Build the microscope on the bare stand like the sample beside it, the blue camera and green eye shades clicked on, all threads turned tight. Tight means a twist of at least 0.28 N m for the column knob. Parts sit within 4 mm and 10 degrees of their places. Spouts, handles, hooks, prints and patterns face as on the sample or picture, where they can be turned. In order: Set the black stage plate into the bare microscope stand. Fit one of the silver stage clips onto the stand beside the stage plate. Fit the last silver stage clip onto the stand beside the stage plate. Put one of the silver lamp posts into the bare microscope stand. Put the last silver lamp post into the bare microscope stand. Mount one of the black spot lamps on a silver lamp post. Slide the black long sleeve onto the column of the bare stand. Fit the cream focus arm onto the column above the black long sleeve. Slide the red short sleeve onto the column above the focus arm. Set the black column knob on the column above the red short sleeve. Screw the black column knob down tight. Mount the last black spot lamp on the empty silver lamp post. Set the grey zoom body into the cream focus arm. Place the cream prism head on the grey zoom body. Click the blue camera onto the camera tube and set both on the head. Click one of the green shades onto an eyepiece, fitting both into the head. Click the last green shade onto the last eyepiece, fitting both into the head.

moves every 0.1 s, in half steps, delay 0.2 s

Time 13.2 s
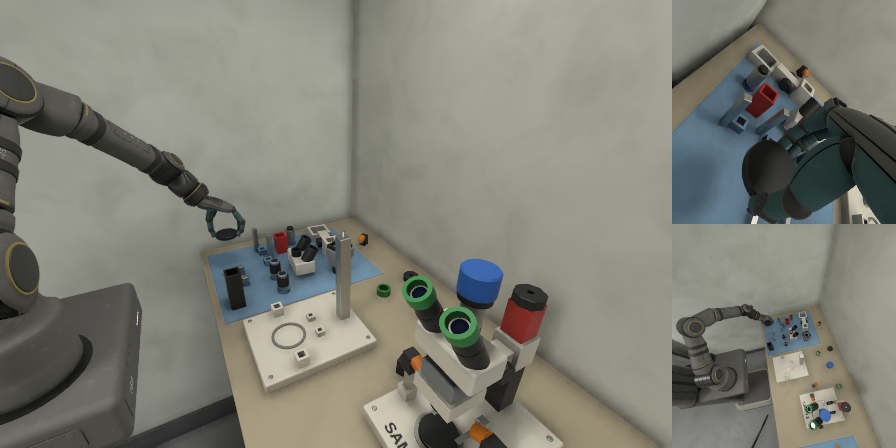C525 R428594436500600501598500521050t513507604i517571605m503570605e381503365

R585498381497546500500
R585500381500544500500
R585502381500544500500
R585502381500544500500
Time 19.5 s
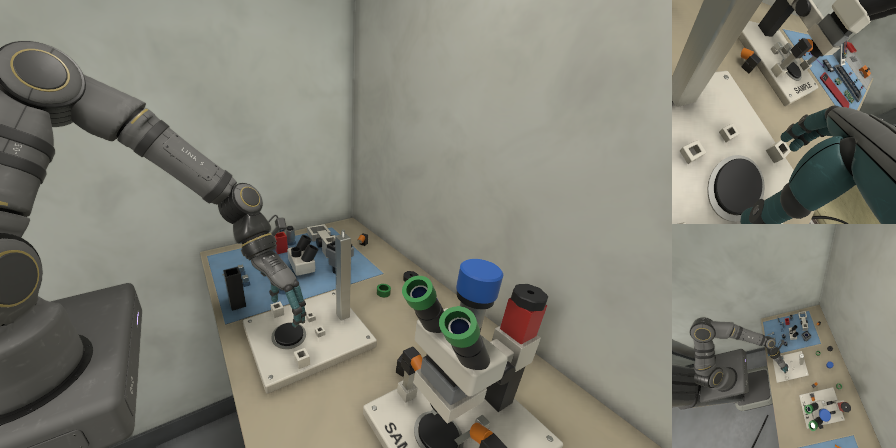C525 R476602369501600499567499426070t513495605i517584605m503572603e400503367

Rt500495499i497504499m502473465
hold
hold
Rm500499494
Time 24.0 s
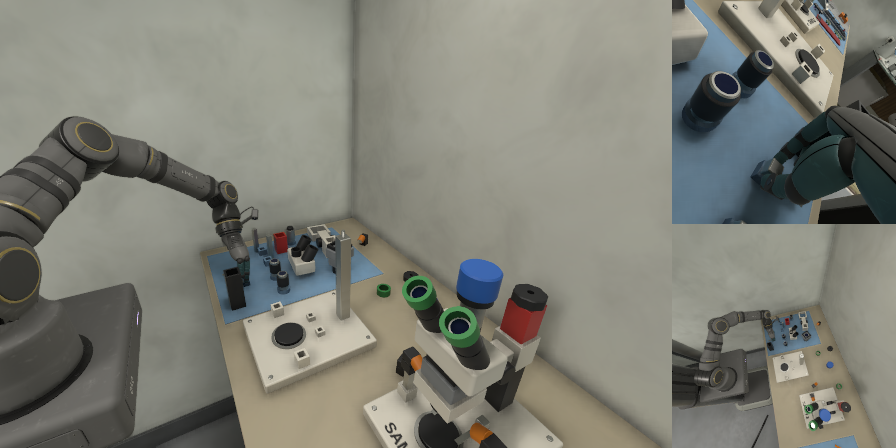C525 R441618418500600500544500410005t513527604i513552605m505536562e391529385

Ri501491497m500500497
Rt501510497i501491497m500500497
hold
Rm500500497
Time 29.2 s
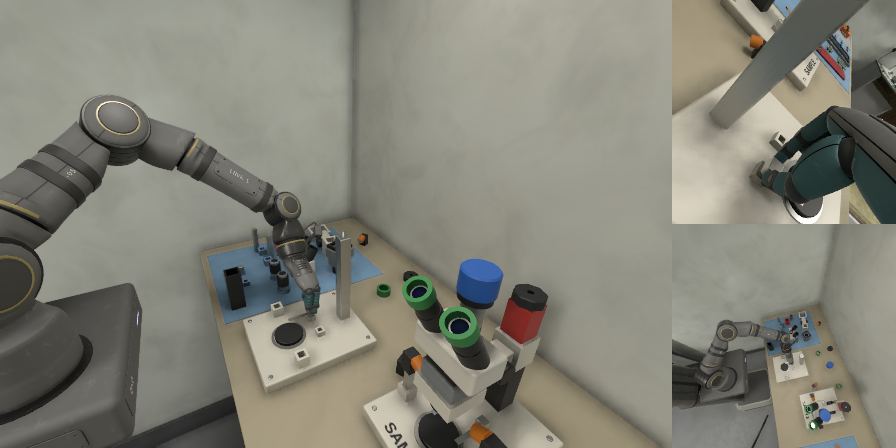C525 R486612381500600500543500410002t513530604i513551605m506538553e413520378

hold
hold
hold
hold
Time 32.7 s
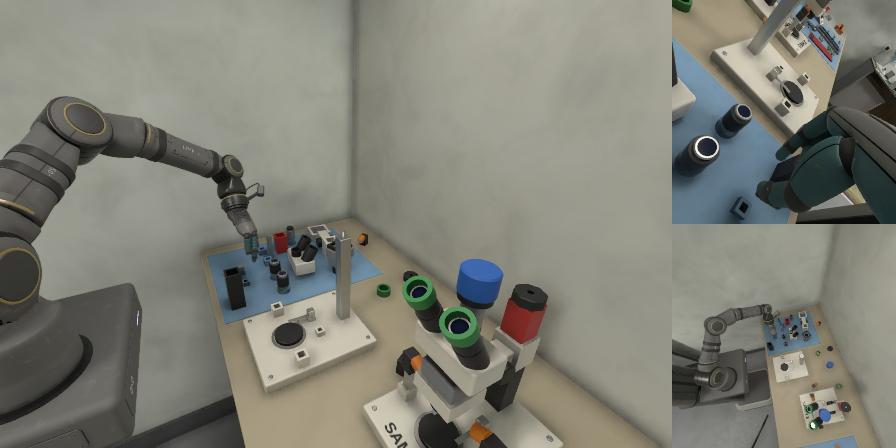C525 R442603424501600500546500411015t513520604i513559605m506536562e392524383

R472542527
R491530508
hold
hold
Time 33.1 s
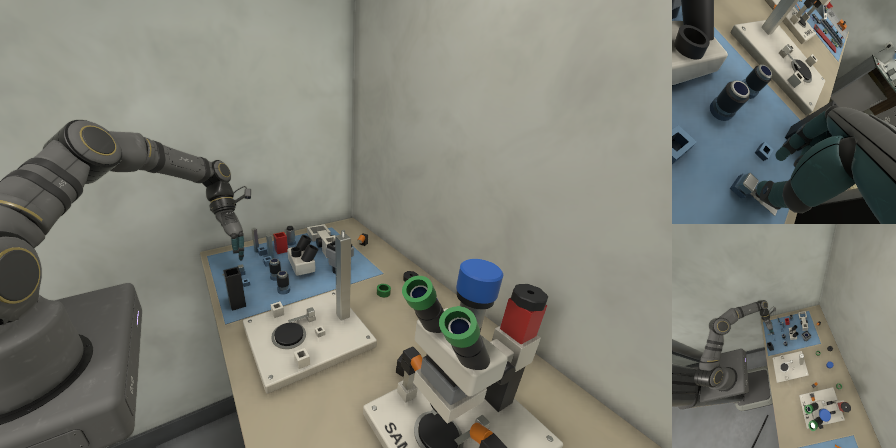C525 R435610431501600500546500411015t513520604i513559605m506536562e392532386

hold
hold
R501516498
R501532498499498502500
R501542498
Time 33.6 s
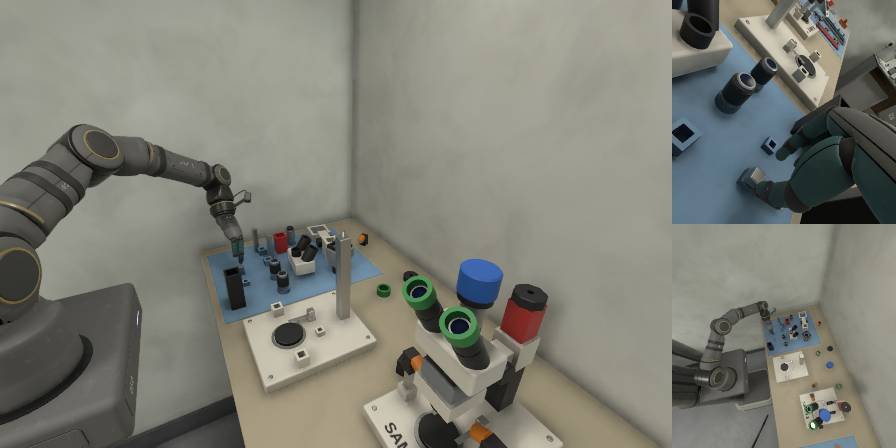C525 R435610431500600501546500411015t513520604i513559605m506536562e392532386

R502540497
R502528497
hold
hold
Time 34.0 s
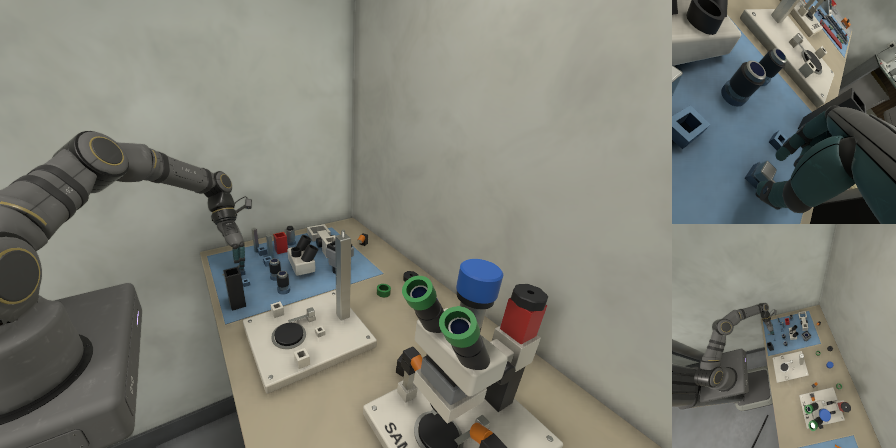C525 R435617431500600500547500412015t513520604i513559605m506536562e393536387

Rt500502500i500497500
Rt500504500i500494500
Rt500504500
Rt499504500i500494500
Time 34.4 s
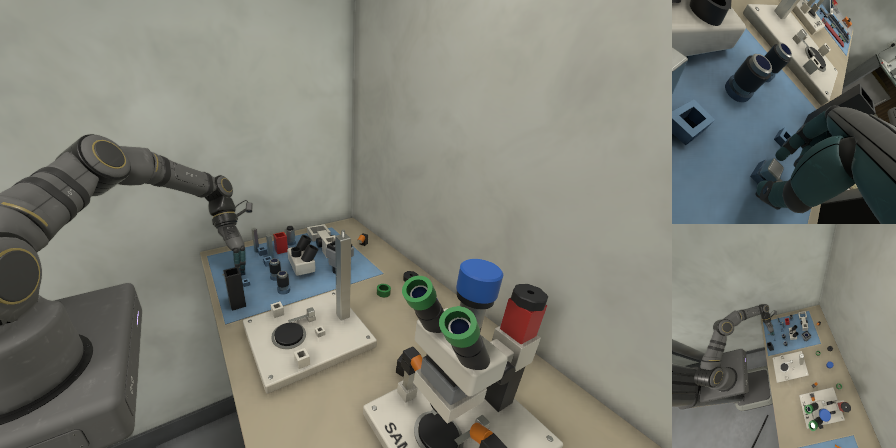C525 R435618431500600500547500412014t513521604i513558606m506536562e393536387

Rt500503500i501494500
Rt500503500i501494500
Rt500504500i500497500
Rt500499500i500497499
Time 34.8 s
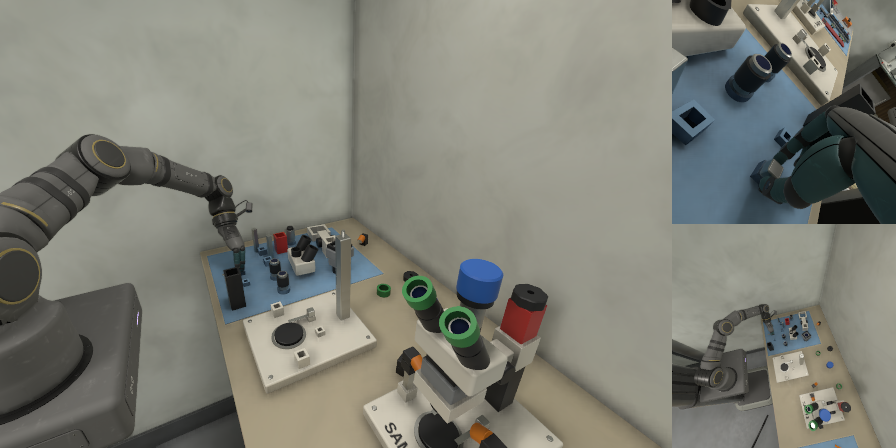C525 R435618431500600500547500412006t513525604i513551606m506536562e393536387

Rt500503499i501493498
Rt501508498i502489496m500500498
Rt501511497i502488496m500500497
hold
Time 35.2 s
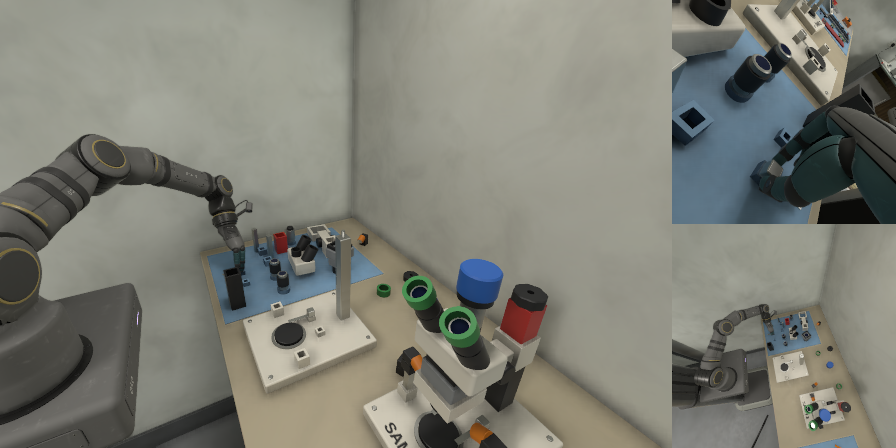C525 R435618431500600500547500412005t513525604i513549606m506536562e393536387

Rm500500497
hold
Rm500500497
hold
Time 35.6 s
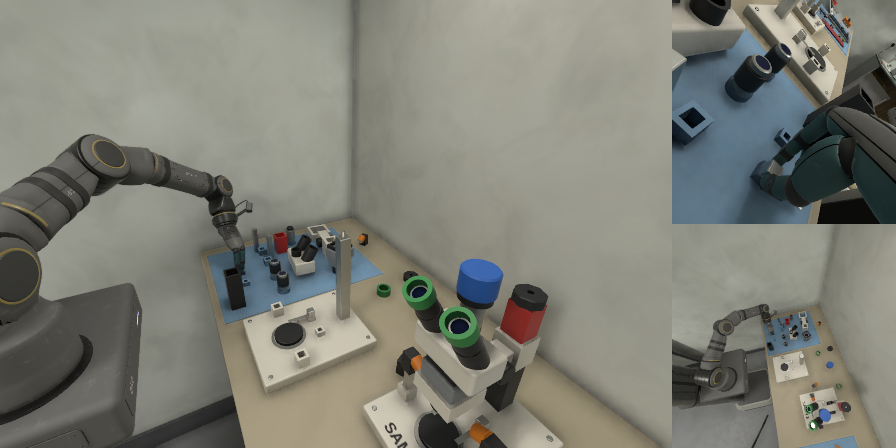C525 R435618431500600500547500412004t513526604i513549606m506537557e393536387

hold
R502482501m500500497
R502464501
R500436500
R502416497
R511396486m500501499
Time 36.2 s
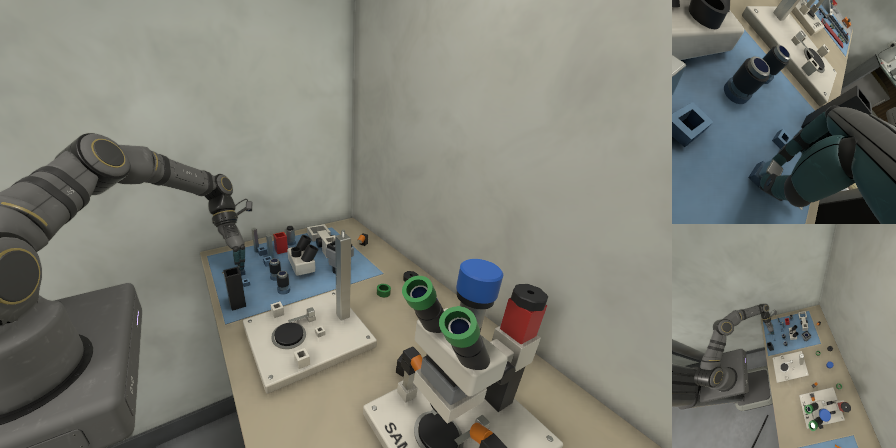C525 R435615431500600500547500412004t513526604i513549606m506537554e392534387

R525390474
R546406449
R568432426500502500500
R584462408
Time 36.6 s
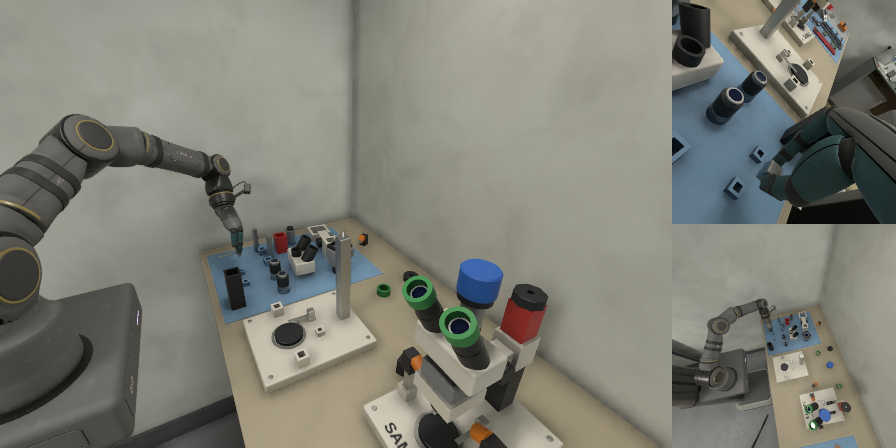C525 R437599429500600500547500412004t513526604i513549606m506538553e392523383

R593482400
R595494397
R595500397
R595500397498502499500
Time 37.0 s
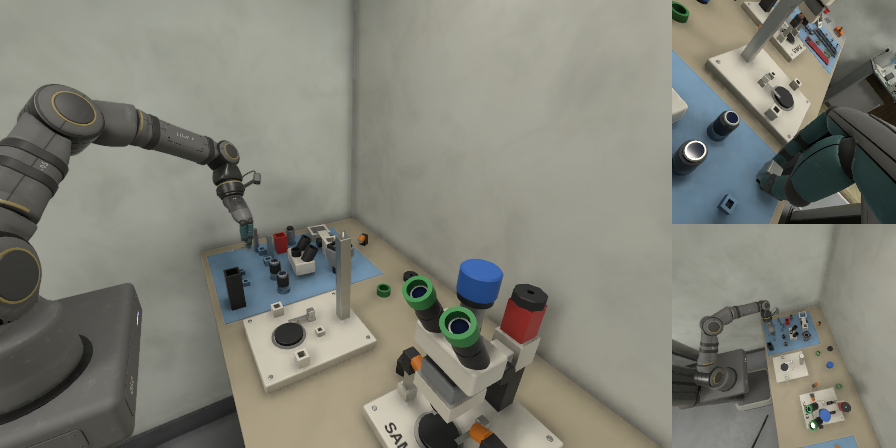C525 R451593413500600501546501411004t513526604i513549606m506538553e395514377

R595502397
R595500397
R597500395500502500500
R597502395
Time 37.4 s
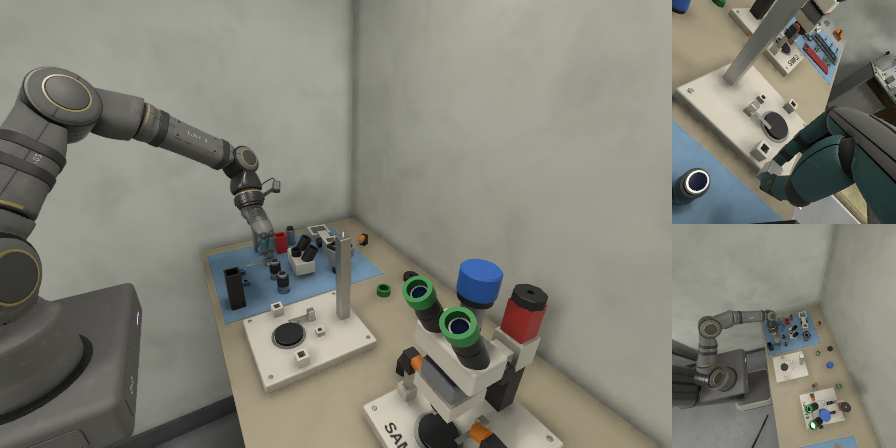C525 R465593399500600500545500411004t513526604i513549606m506538553e400509373

R595504397
R594514398
R589526405
R570554423
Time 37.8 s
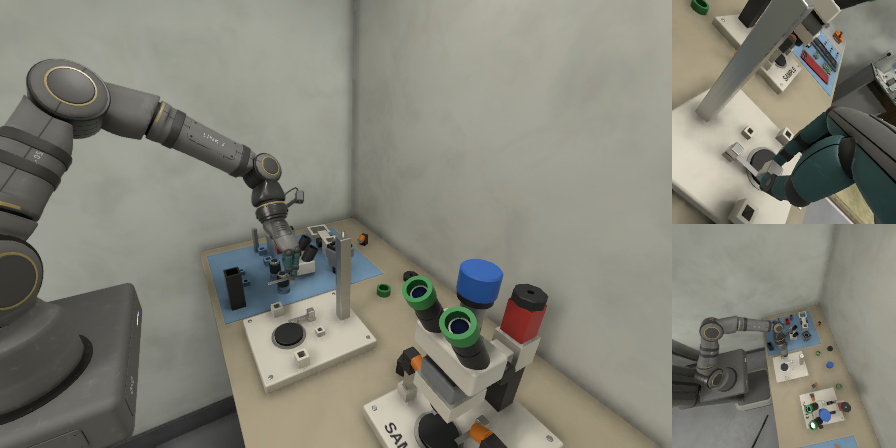C525 R482594380500600500545500411004t513526604i513549606m506538553e407508371

R547574448
R523578472
R510564490
R504538495
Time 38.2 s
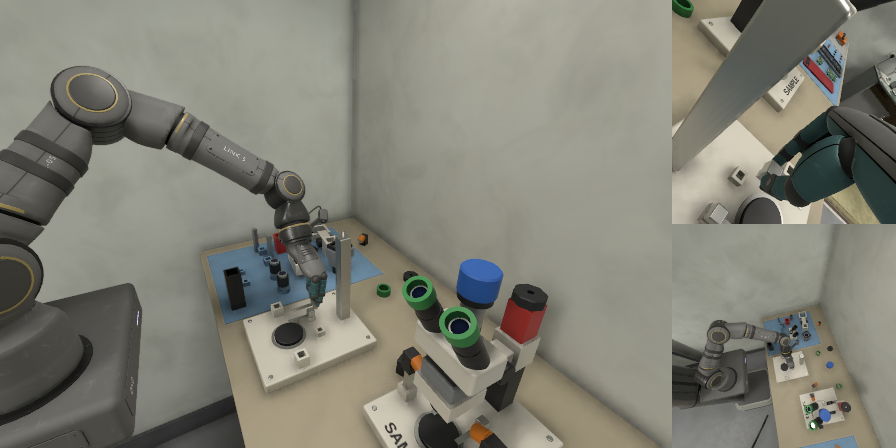C525 R491604370499600500545500411004t513526604i513549606m506538553e415513373

R501518498
hold
hold
hold
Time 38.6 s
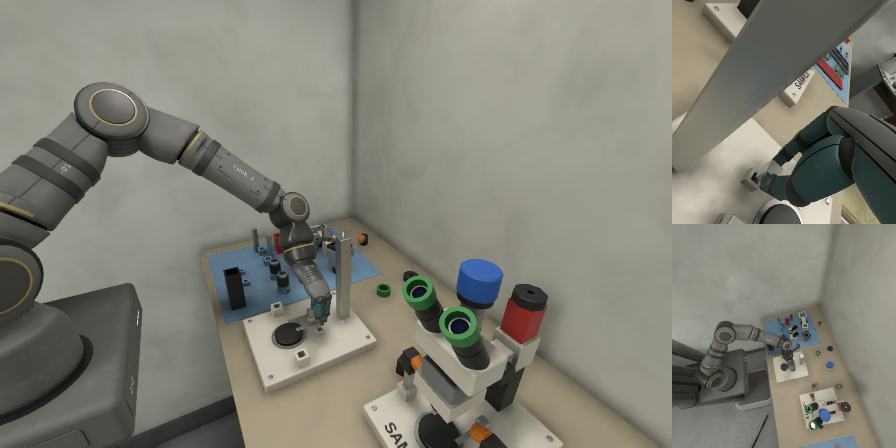C525 R492609370500600500545500411004t513526604i513549606m506538553e416516374

R500500500
R501504498
R501508498
R501512498
R501514498
R500514500
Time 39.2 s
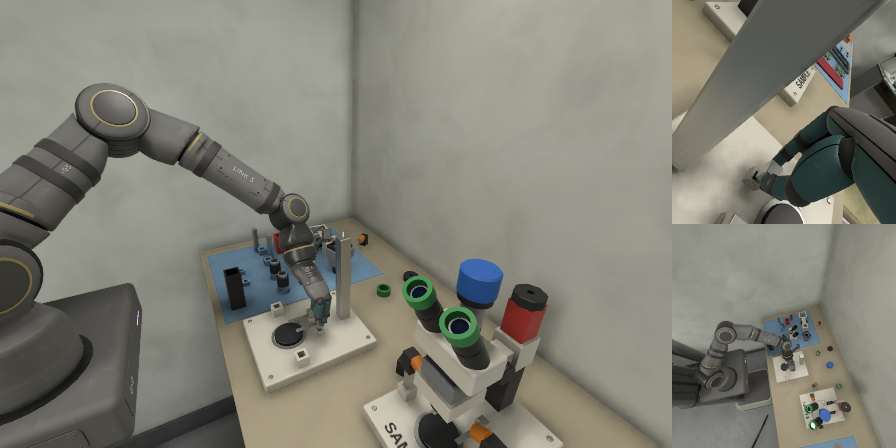C525 R492610370500600500545500411004t513526604i513549606m506538553e417517374

R501514498
R501514498
R501516498
R501500498
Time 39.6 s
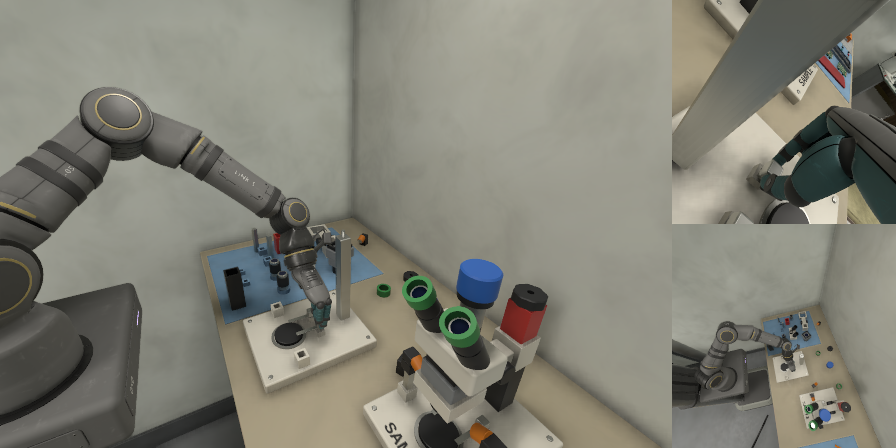C525 R492612370500600500545500411004t513526604i513549606m506538553e417518375

hold
hold
hold
hold
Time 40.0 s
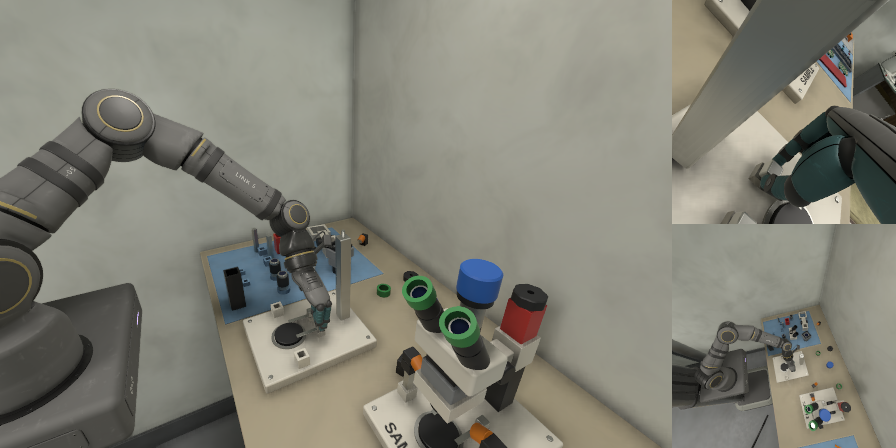C525 R492612370500600500545500411004t513526604i513549606m506538553e417518375

hold
R500500500
R500504500t501517494i503482492
R500506500t502526488i505474486
R500508500t503527488i503472485
R500510503501498498500t503527488
R499512502t505527488i504472485
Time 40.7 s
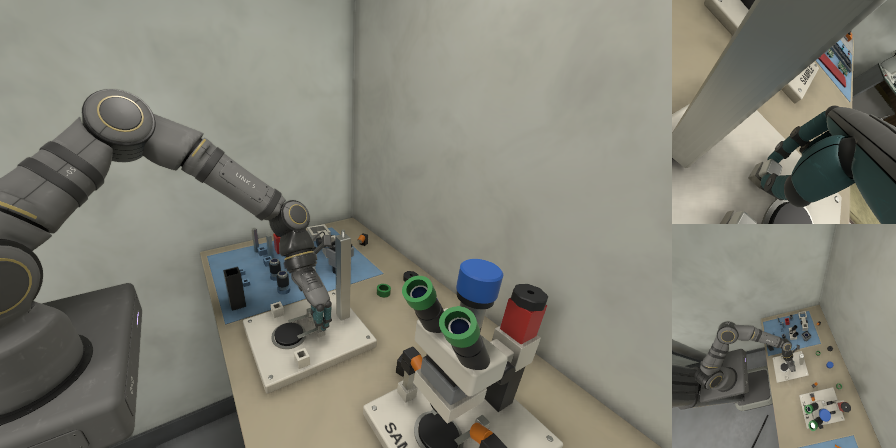C525 R492613370500600500545500411003t512527604i516548606m506538553e417518375

R497512500
hold
hold
hold
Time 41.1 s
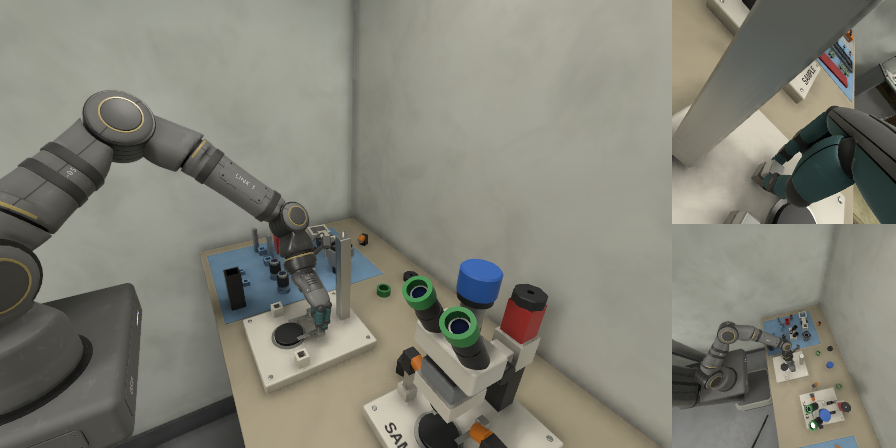C525 R492613370501600500545500411003t511528604i513549606m506538553e417519376

R500502500500500500500
R500498500t504521492i504478490
R500496500t501507498i501492498
Rt500499500i500501500
Rt500499500
Rt500498500i500501499
Rt501498500i500501500
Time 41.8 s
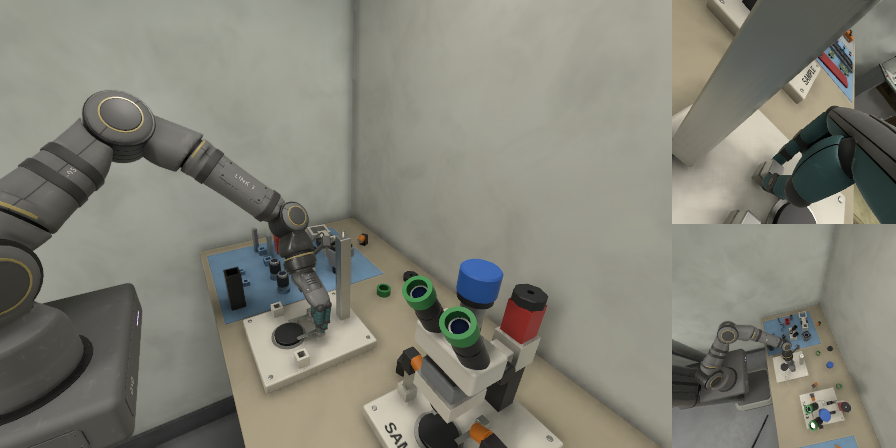C525 R492613370501600500545500411005t511526604i513551606m506538553e417518376

Rt501495500i500506499m500500501
Ri499506499m500499504
R501500498t501498500i500504499
Ri500501500m500499506
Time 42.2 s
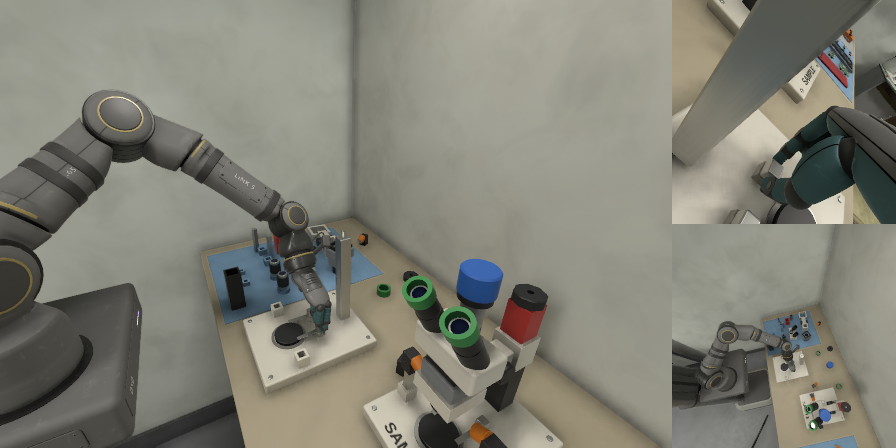C525 R492613370501600500545500411012t512522604i513556605m506537554e417518376

R501496498t501498500i500502500m499500505
R501480498m499500505
R501458498500498500500m500500502
R500430497500490500500m500500501
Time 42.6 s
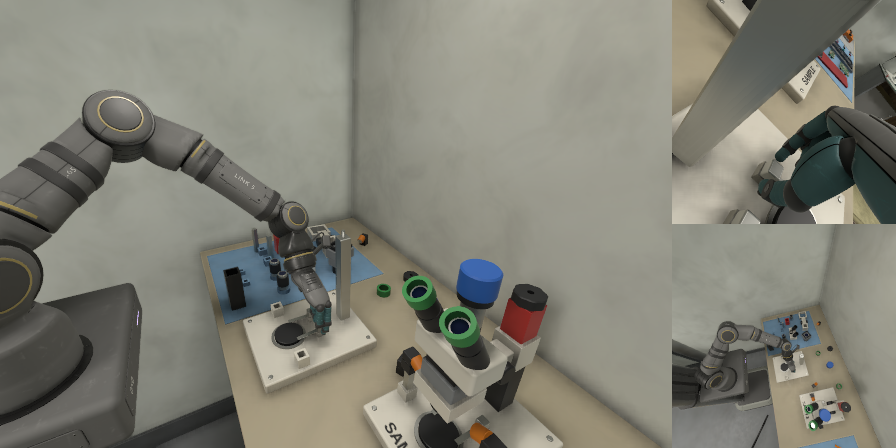C525 R492612370501600500545500411014t513521604i513558605m505536561e417518375

R497412500500480500500t500500501i500499500
R493412512500468500500t500505499i500495499
R487424528500460500500t500501500i500499500
R479446544500454500500t500506499i500495499
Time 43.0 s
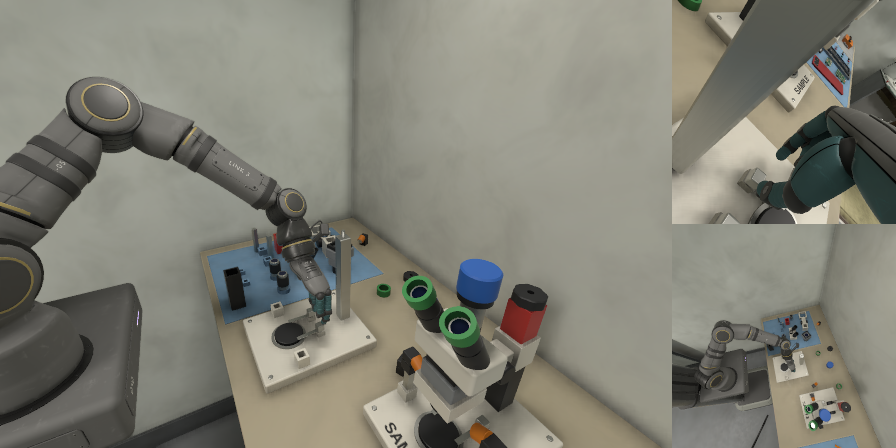C525 R491600371501600501553500415014t513521604i513558605m505536562e412510371

R471466558500450500500t501513497i502488497m500500498
R466482569500448500500t500501500i500499500m500500501
R462490577498448499500t499494501i499506501
R460494580500450500500t499491502i499508502
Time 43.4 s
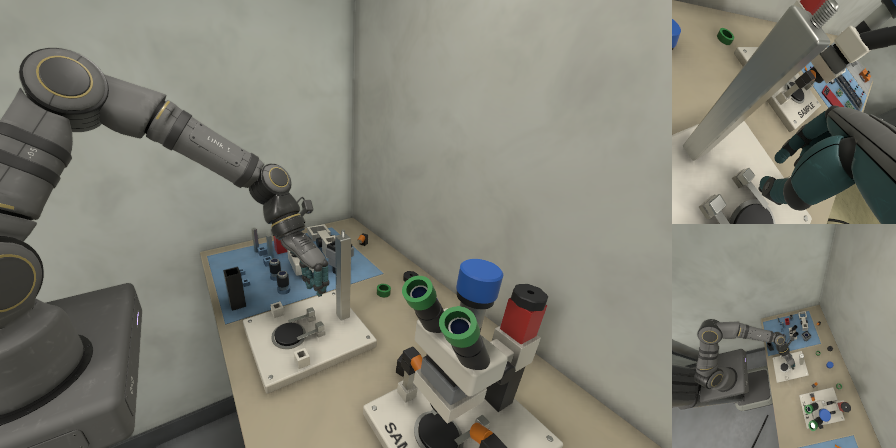C525 R488593377501600501571500430001t513529603i514550603m505536561e406504367

R460498583500450500500
R460500583499450502500
R460500583499450502500
R459500582500450500500
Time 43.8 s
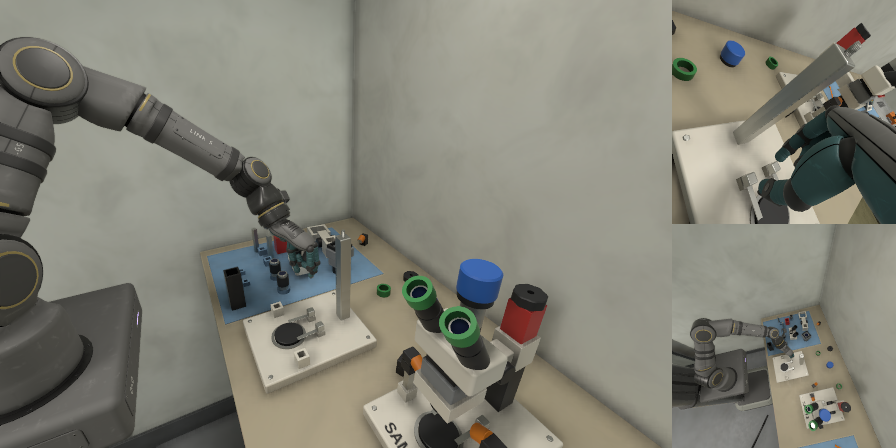C525 R481593392501600501589499455013t512521604i513558605m505536563e401502366

R457500583500450500500
R459500582500448500500
R460500583500448500500
R460498583502450501500
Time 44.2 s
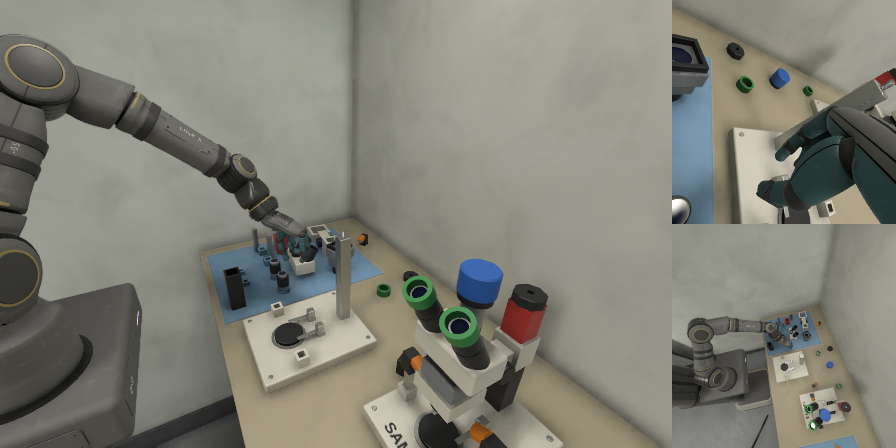C525 R474593405501600500598499482014t512521604i513558605m505536563e398501365

R459498584502450501500
R459498584502450501500
R460500583500450500500
R462500581500450500500
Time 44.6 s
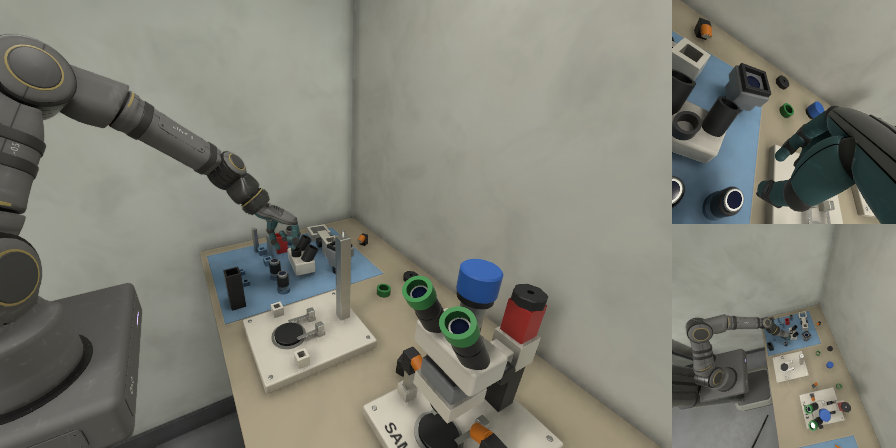C525 R468593417501600500600499506014t512521604i513558605m505536563e398501365

R460500580500450500500
R459500582502448501500
R460500583502448501500
R462502581502448501500
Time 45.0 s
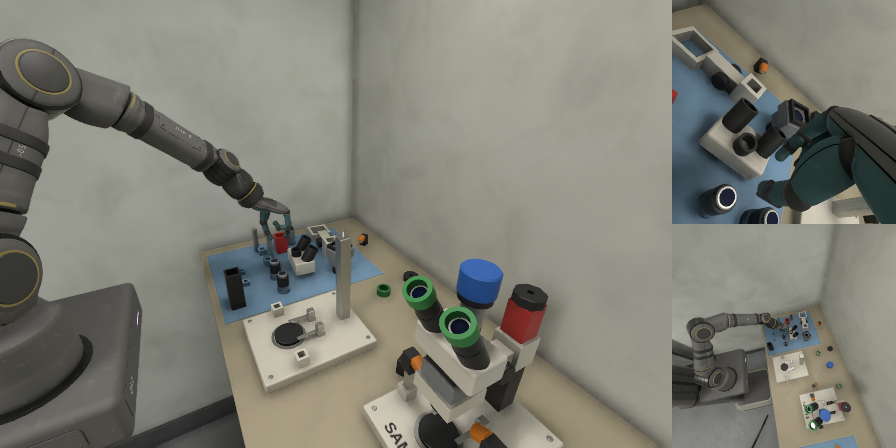C525 R461593431501600500594499534014t512521604i513558605m505536563e399502367

R464504578502450501500
R466512569502452501500
R471518558502456501500
R481528538500464500500
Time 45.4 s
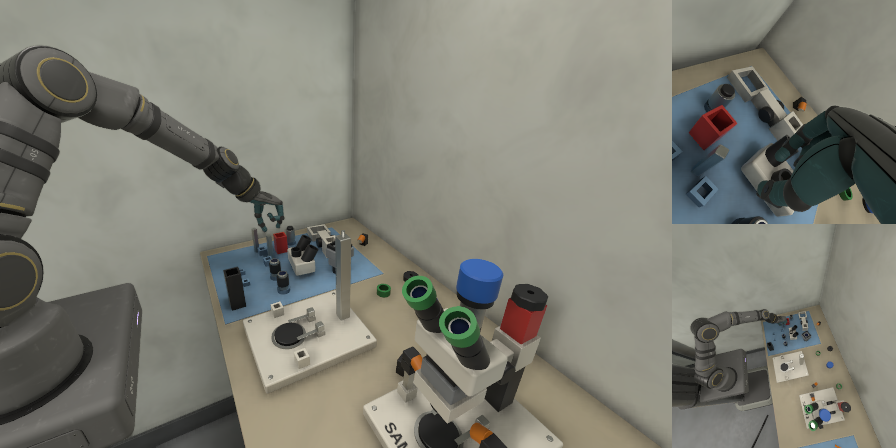C525 R454594445500600500579500562014t512521604i513558605m505536563e404505368

R490532520500472500500
R498526506
hold
R501504498502498501500
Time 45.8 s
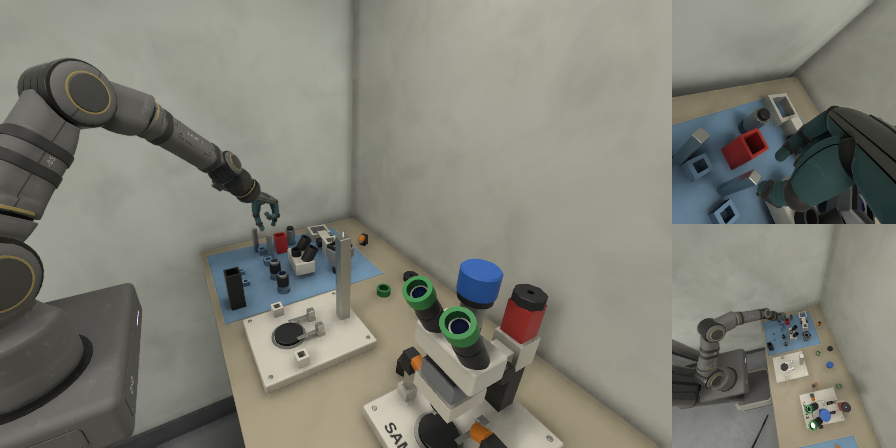C525 R451598450500600500568500574014t512521604i513558605m505536563e408507370

hold
hold
hold
R502512497
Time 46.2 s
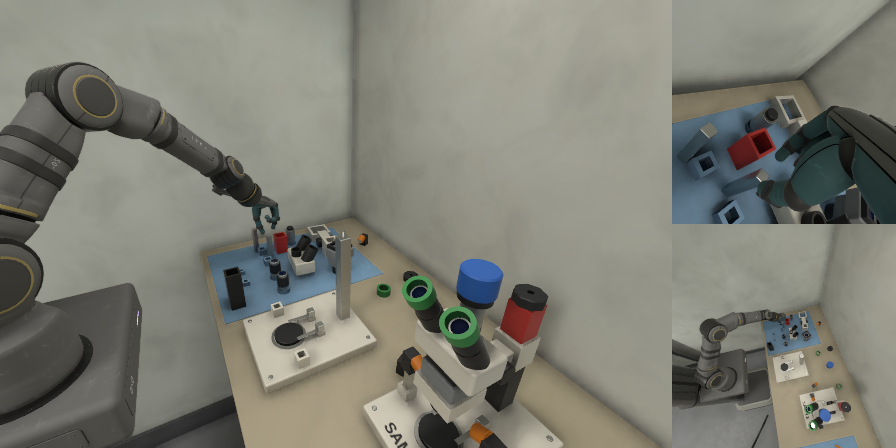C525 R451599450500600500566500575014t512521604i513558605m505536563e408508370

R505526496
R504540495
R502544497
R501542498
R502538497
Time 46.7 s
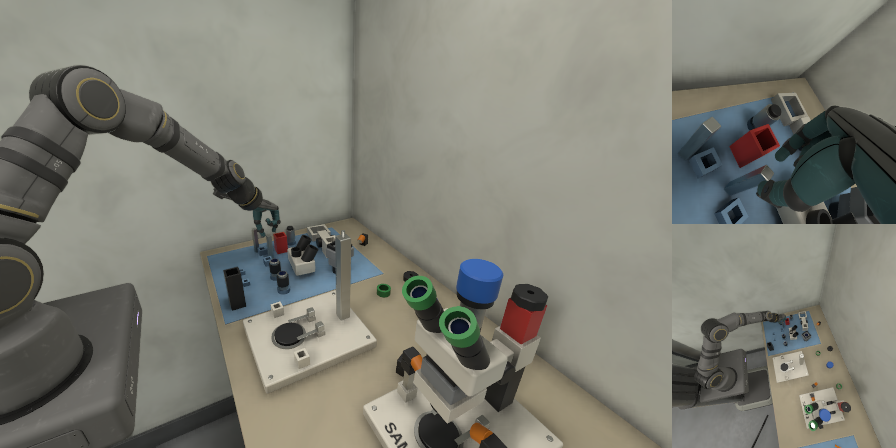C525 R452603450500600500566500575014t512521604i513558605m505536563e408510372

R502526497
R501514498
hold
Rt500504500i499498500
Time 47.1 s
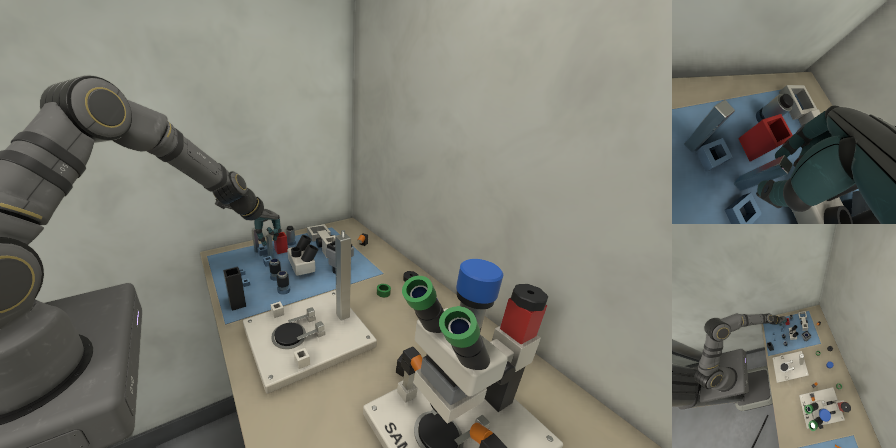C525 R452609450500600500566500575014t512521604i513558605m505536563e408513375

Rt500506500i499496500
Ri500496500
Rt500505500i500495500
Rt500504500i500495500
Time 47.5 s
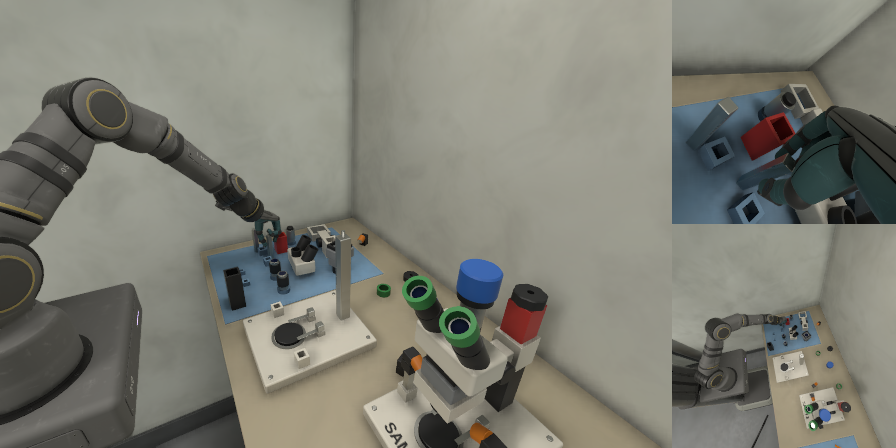C525 R452610450500600500566500575009t512524605i512555605m505536563e408513375

Rt500504500i500495500
Rt500505500i501495500
Rt500502499i500498499
Rt501506498i501494498m500500499
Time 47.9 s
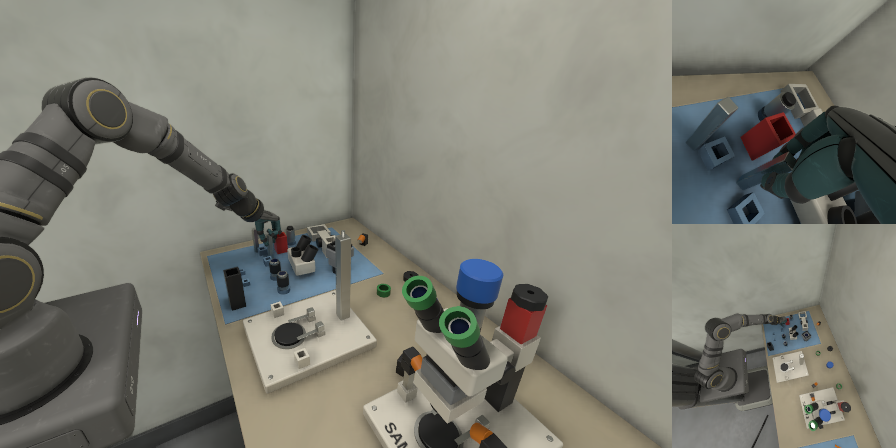C525 R452609450500600500566500575002t513528605i513551606m505536563e408513375

Rt501510496i501490496m500500497
Rt501511496i502490496
Ri502489496m500500497
Rm500500497
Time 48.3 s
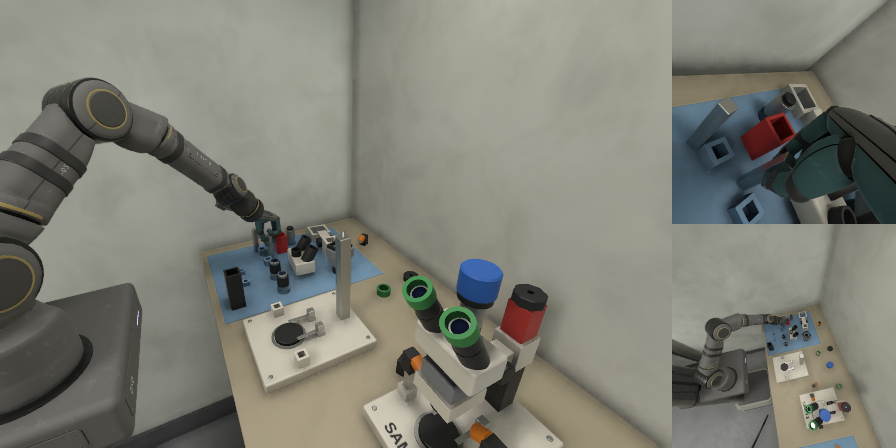C525 R452610450500600500566500575001t513530604i513550605m505536561e408513375

hold
Rm500500497
hold
hold
R501482498m500500498
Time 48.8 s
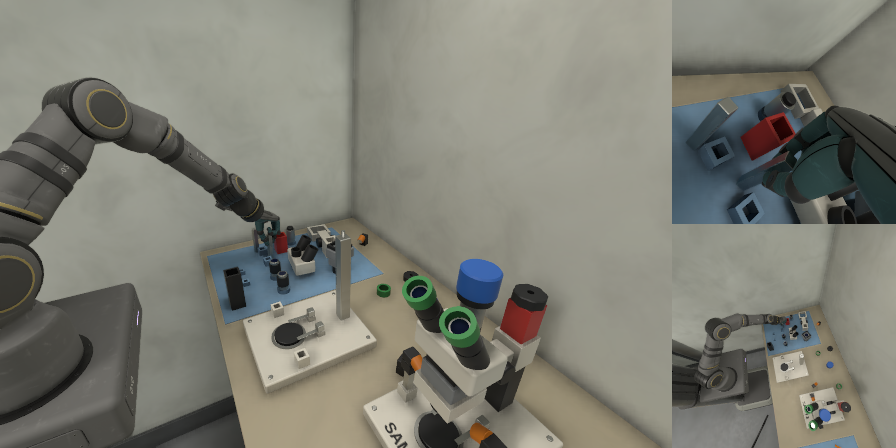C525 R452610450500600500566500575001t513530604i513549605m505537556e408513375

R501464498
R501444498500496500500
R501432496500490500500m500501498
R505424486500480500500
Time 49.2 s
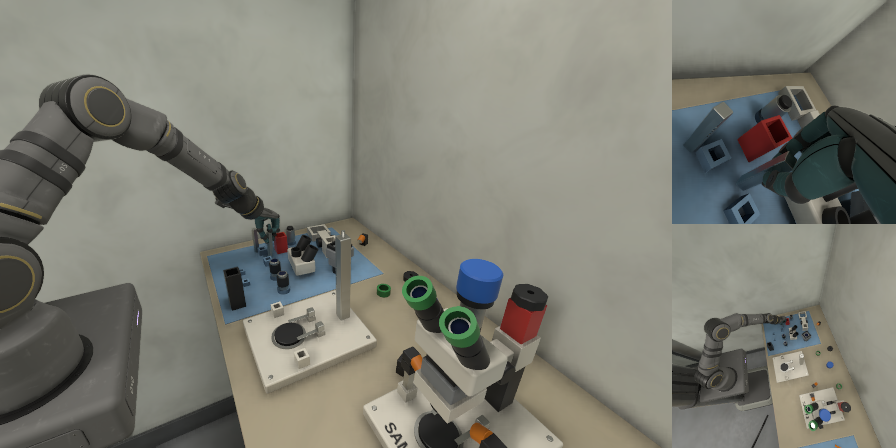C525 R452605450500600500566500575001t513530604i513549605m505537554e408510373

R507420470500468500500
R514434445500460500500
R519452422499454502500
R525474401499452502500
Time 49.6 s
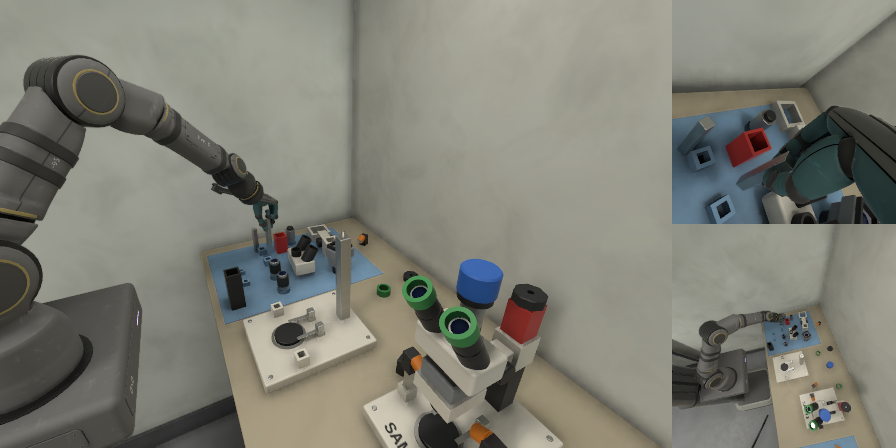C525 R453593445500600500552500585001t513530604i513549605m505538553e415503363

R527486390500450500500
R529494384500448500500
R529498384502448501500
R531500383500448503500
